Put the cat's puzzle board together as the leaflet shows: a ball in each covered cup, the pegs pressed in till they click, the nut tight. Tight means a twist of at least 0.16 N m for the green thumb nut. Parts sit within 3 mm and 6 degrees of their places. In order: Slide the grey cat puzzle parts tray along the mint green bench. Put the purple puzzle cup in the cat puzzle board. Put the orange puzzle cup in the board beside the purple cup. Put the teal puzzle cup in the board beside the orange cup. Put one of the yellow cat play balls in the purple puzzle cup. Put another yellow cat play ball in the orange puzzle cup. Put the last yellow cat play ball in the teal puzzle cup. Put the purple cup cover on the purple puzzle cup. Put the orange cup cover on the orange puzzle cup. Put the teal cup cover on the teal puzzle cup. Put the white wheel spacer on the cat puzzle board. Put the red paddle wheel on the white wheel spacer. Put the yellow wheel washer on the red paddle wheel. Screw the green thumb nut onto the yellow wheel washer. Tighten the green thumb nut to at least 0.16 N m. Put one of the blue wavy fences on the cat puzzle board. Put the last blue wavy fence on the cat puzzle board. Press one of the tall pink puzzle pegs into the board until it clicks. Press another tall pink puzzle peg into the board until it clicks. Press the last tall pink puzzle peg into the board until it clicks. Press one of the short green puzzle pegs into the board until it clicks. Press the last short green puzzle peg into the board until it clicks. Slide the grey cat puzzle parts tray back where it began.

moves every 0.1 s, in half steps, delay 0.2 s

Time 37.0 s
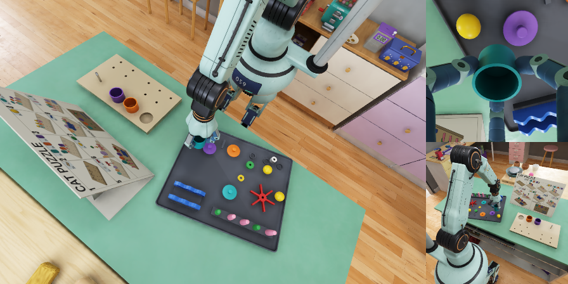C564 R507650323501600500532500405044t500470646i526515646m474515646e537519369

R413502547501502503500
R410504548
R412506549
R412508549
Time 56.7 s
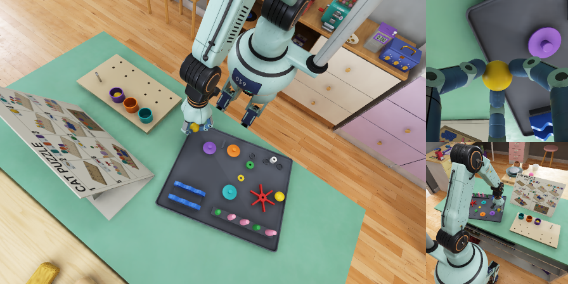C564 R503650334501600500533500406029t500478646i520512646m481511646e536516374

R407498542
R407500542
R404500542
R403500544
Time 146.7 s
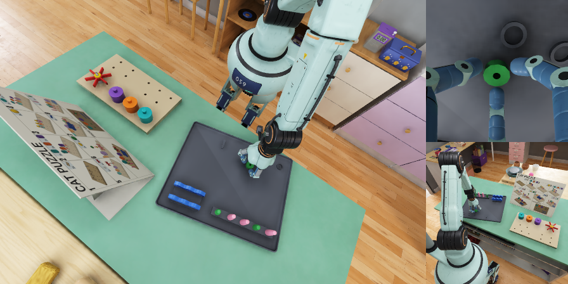C564 R561669307500600501587500450033t500475646i521512646m479512645e560529349

Rt500499501i503502502m496502502
Rt500501500i498499500m502500500
Rt500508497i490494495m510495496
Rt500512495i484491492m516491492
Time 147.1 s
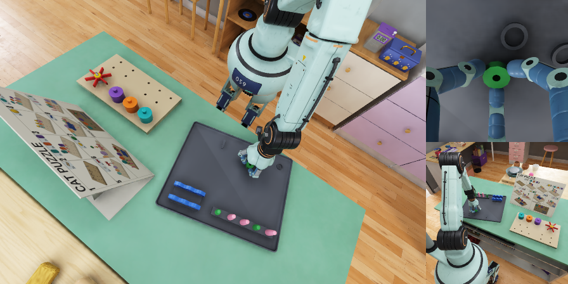C564 R561669307500600501587500450028t500477646i519511646m481511645e560529349

Rm514492493
hold
Rm512494494
hold
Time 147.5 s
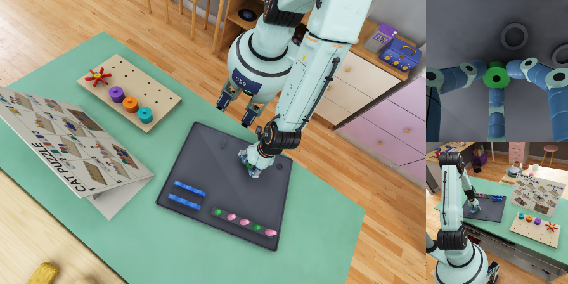C564 R561669307500600501587500450023t500479645i517510645m483509645e560529349

hold
R496484502
R489468507
R468460518
R445456532500498500500
R426460541500496500500
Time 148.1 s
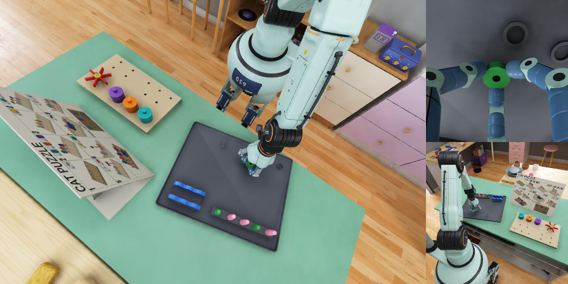C564 R559666307500600500587500450023t500479645i517510645m483509645e560527351

R414468548502494501500
R410476551502494501500
R408480552502494501500
R406482550502494501500
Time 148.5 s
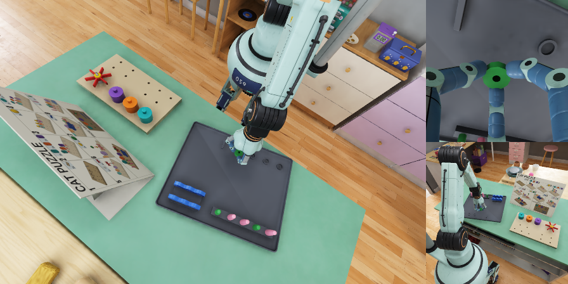C564 R544657315500600500588500452023t500479645i517510645m483509645e553519360

R406484550502494501500
R408488552502492501500
R408490552502492501500
R406490550501492503500
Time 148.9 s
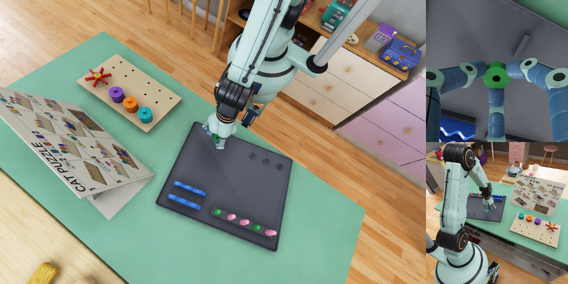C564 R524653326501600500590499456023t500479645i517510645m483509645e544516368

R406490550501492503500
R406492550502492501500
R408492552502492501500
R407494553501492503500
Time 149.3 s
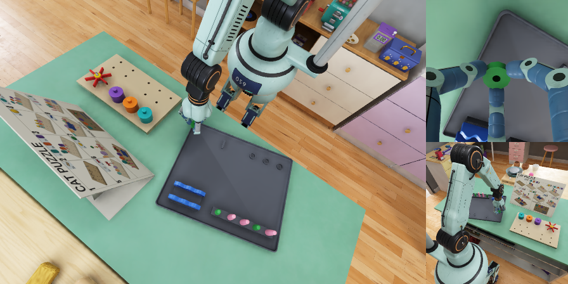C564 R503651337501600500593500462023t500479645i517510645m483509645e535516375

R408494552501492503500t500510496i487492494m513495494
R406496550502492501500
R406496550502492501500
R406496550502492501500
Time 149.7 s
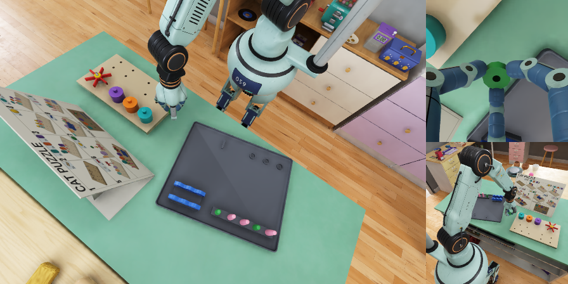C564 R483649348500600500595500468023t500479645i517510645m483509645e527518380

R405496552502494501500
R405498552499494502500
R405498552499492502500
R408498552502492501500
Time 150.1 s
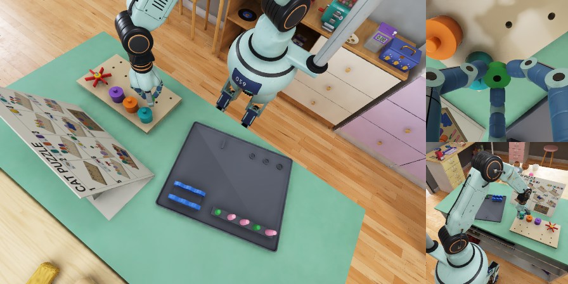C564 R465649358501600501596499473023t500480645i517510645m484510645e516523385

R408500552502494501500
R408500552501494503500
R405500552501494503500
R405502552502494501500
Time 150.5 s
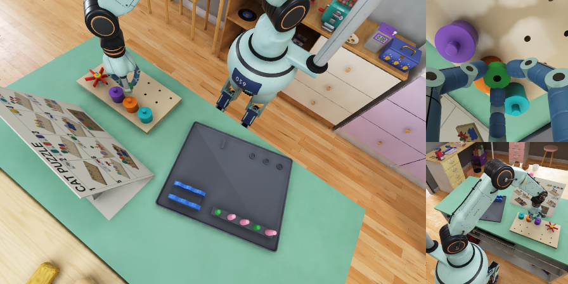C564 R441648370501600501598499479023t500480645i517510646m484510645e506530390

R408504552500496500500
R415504547499496502500
R428506541i485492492m512493494
R451510526501498503500
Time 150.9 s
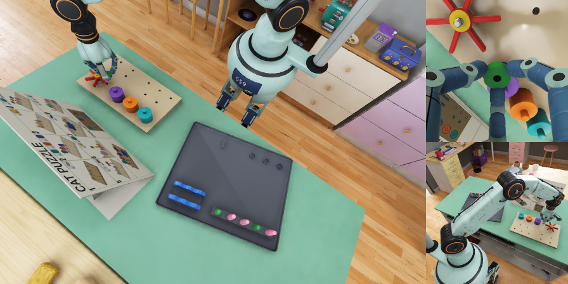C564 R421649382501600501599499483023t500480645i517510646m484510645e495543396

R473514514
R490510505
R497504501
hold
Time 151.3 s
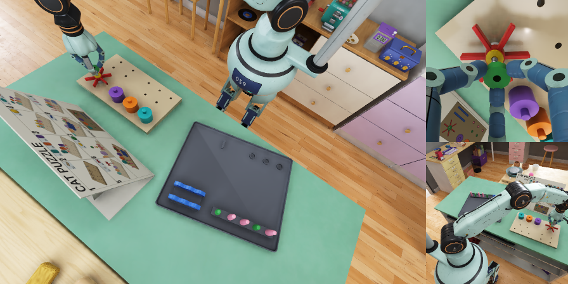C564 R409651388501600501599499485023t500480645i517510645m483510645e488554400

hold
R500502500
R500506500503500499500
R499510497
R499510497
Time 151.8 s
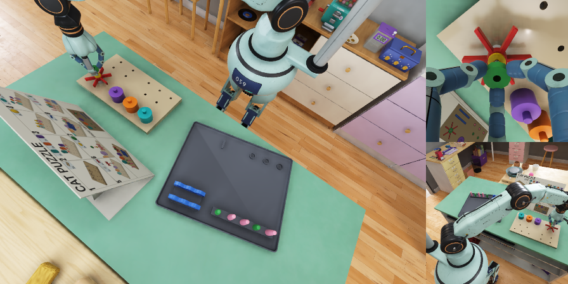C564 R409651388500600501599500485023t500480645i517510645m483510645e488554400

R500508500
R500508500
R500510500
R500508500
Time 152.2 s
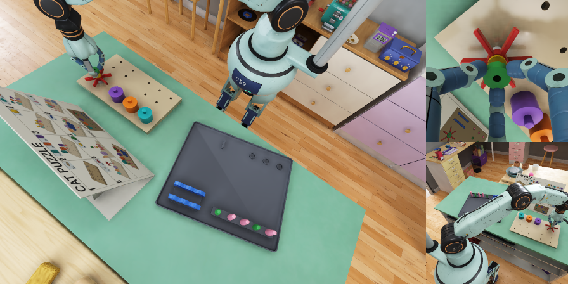C564 R409654388500600502599500485023t500480645i517510645m483510645e488556400

R500506500
hold
hold
R500502500500546500500
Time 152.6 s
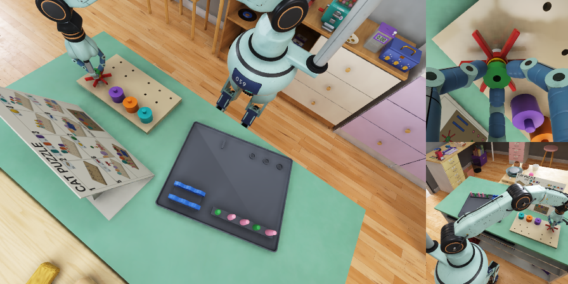C564 R409655388500600502599500485023t500480645i517510645m484510645e487556400

R500502500500592500500
R498502499499608502500
R500502500501608503500
R500502500501608503500
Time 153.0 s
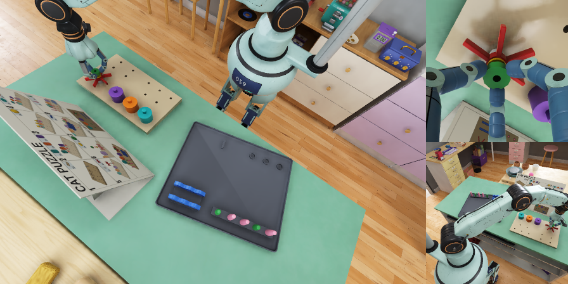C564 R409655388501600502588500453023t500480645i517509645m484510645e487557400

R500502500499608502500
R500502500499610502500
R500502500499608502500
R500502500499610502500
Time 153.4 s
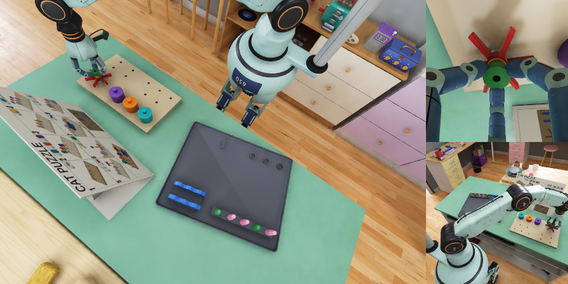C564 R409655388501600502516502401023t500479645i517509645m484510645e487557400

R500502500499610502500
R500502500501610503500
R500502500501608503500
R500502500499608502500
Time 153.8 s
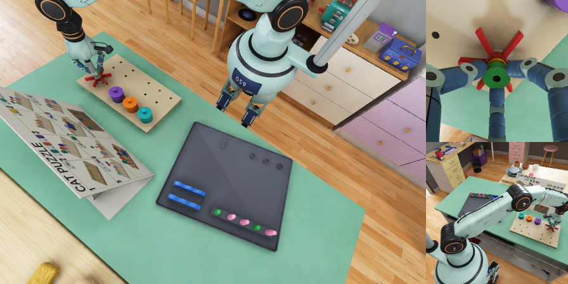C564 R408655388501600502446502416023t500479645i517509645m484510645e487557400

R500502500499608502500
R500502500499610502500
R500502500499610502500
R500502500501608503500
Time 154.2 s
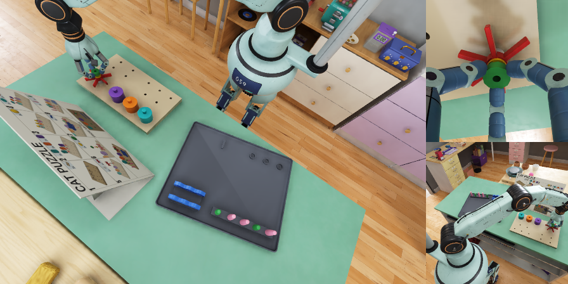C564 R408655388501600502400501492023t500479645i517509645m483510645e487557400

R501502498501610503500
R501502498499608502500
R500502500499610502500
R500502500501610503500
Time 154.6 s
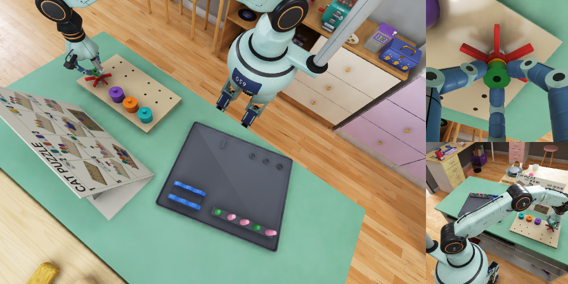C564 R409655388501600502426499568023t500480645i517510645m483510645e487557400

R501502498501610503500
R501502498501608503500
R500502500501608503500
R500502500501608503500
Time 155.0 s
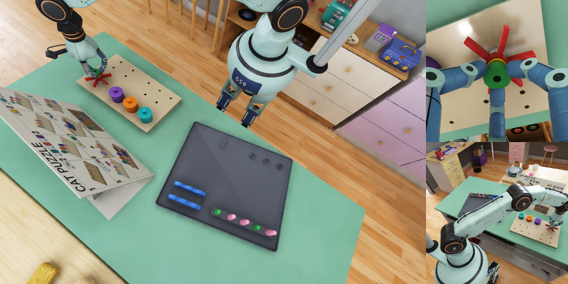C564 R409655388501600502490498599023t500480645i517510645m484510645e487557400

R500502500499610502500
R500502500499608502500
R498502499501602503500
R499502497501564503500
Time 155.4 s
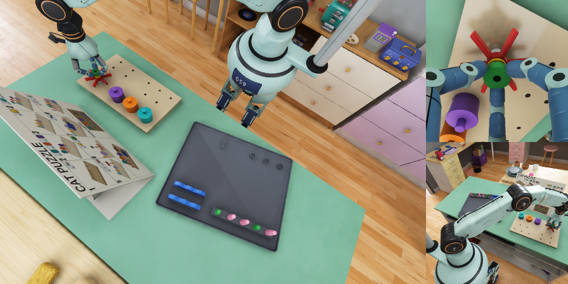C564 R409655388501600502566498575023t500480645i517510645m484510645e487557400

R500502500
R500502500
R500502500501500498500
hold
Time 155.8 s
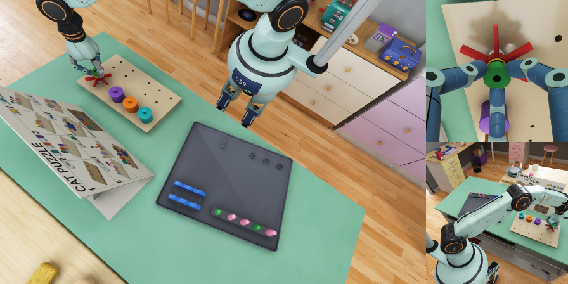C564 R409655388500600502593499536023t500480645i517510645m484510645e487557400

hold
Rt500507497i489495495m509496496
Rt500502499i496498498m503499499
Rt500499500i501500500m499500500
Rt500497500i503501500m497501500
Rt500497500i502501500
Rm498501500
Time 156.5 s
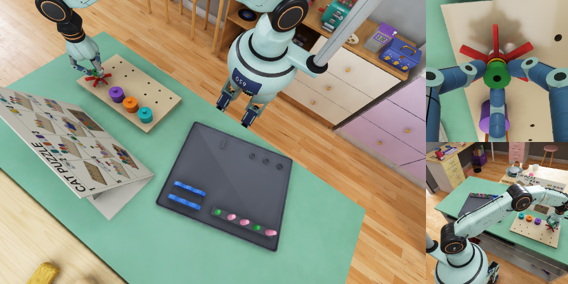C564 R409655388501600502593498536026t500478645i519510646m483510645e487557400

R500500500500492500500i502501500
R500500500500456500500t500499501i502502501m497502501
R500500500500418500500t500498501i503502501
R500500500499400497500t500498501i502502501m497502501
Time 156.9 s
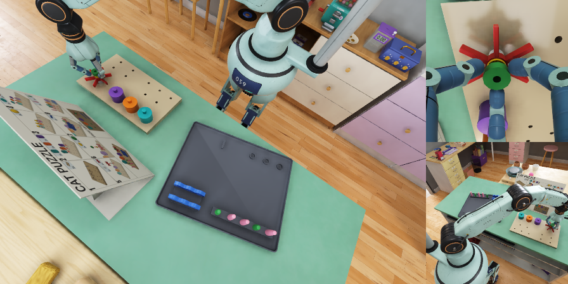C564 R409656388501600502591498542031t500476645i521511645m480511645e487557400

R498500499499398497500m498501501
R497500501499398497500
R500498500501396498500t500499500
R502500501501396498500
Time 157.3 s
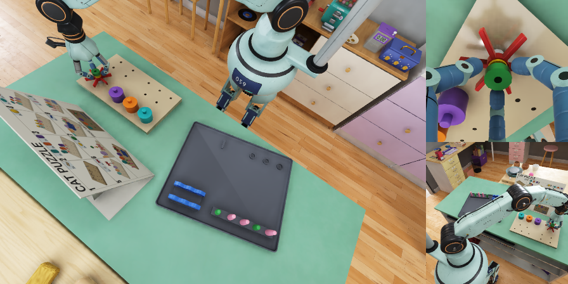C564 R409656388501600502539498592036t500474646i523513646m478513646e487557400

R500500500499398497500
R500500500499396497500
R500500500499398497500
R500500500501396498500
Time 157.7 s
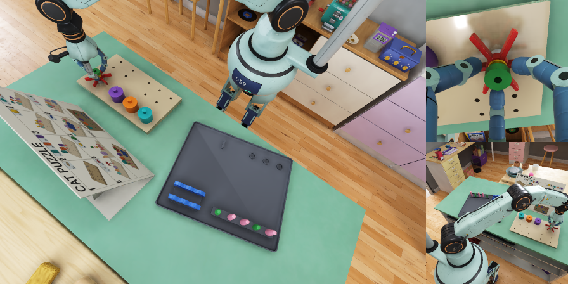C564 R409656388501600502463498593037t500473646i523513646m477513646e487557400

R500500500501398498500
R500500500499398497500
R500500500499396497500
R500500500501396498500
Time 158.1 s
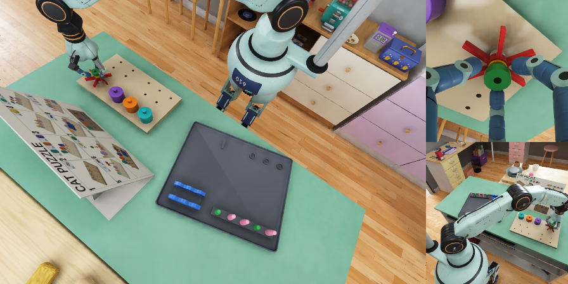C564 R409656388501600502408500540037t500473646i523513646m477513646e487557400

R500500500501396498500
R500500500499398497500
R499500502499398497500
R500500500501398498500
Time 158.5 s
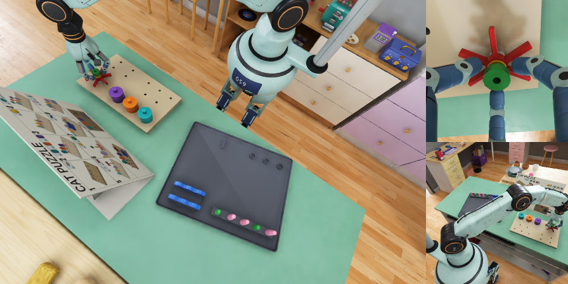C564 R409656388500600502404501472037t500473646i523513646m477513646e487557400

R500500500501396498500
R500500500501396498500
R500502500501398498500
R500500500499396497500
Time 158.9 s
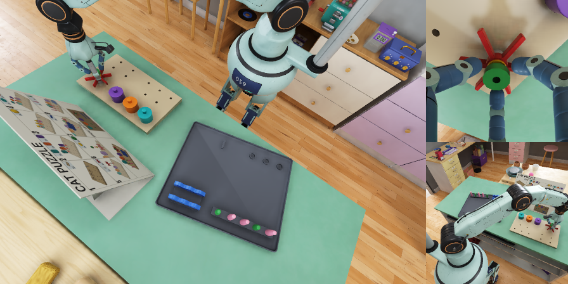C564 R409656388501600502451502413037t500473646i523513646m477513646e487557400

R500500500499398497500
R500500500501398498500
R500500500501398498500
R498500499501396498500
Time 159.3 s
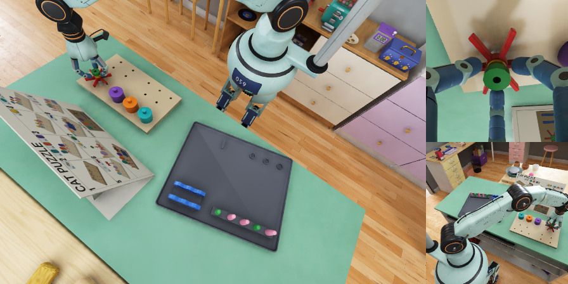C564 R409656388501600502536501407037t500473646i523513646m477513646e487557400

R500500500501396498500i499500500
R500500500501398498500t500503499i495497498m505497498
R500500500499404497500t500499500i500499500m500499500
R500500500501440498500t500503499i496497498m504497498
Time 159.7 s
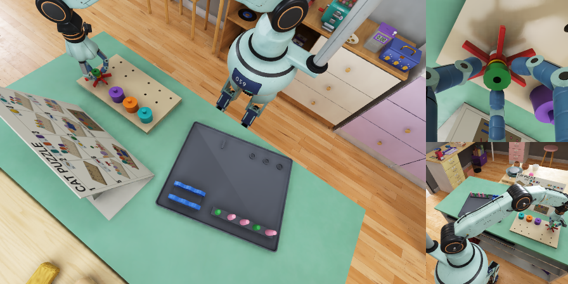C564 R409656388501600502591500459037t500473646i522513646m477513646e487557400

R500500500500480500500t500506498i493496497m507496497
Rt500510497i489494495m511494495
Rt500504499i494497498m506497498
R500498500500500500500t500503499i493496497m506497498
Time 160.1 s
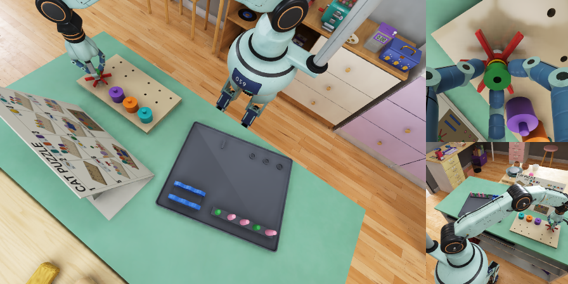C564 R409656388501600502600499494027t500478645i519510645m482510644e487557400

R500498500500508500500
R498500499500546500500
R498500499501588503500
R500500500501606503500i492497497m506496497
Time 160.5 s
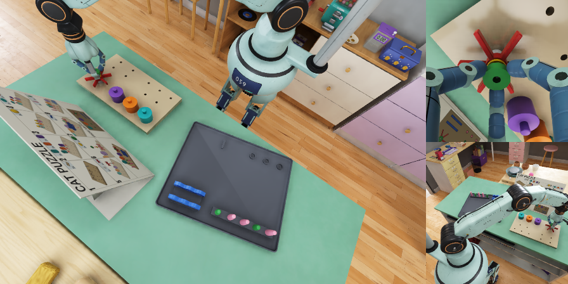C564 R409656388501600502599499487025t500479645i518510645m483510644e487557400

R500500500499612502500t500504499i491497497m506495497
R499500502499610502500i491497496
R500500500501610503500
R500500500501610503500t500504498i491497496
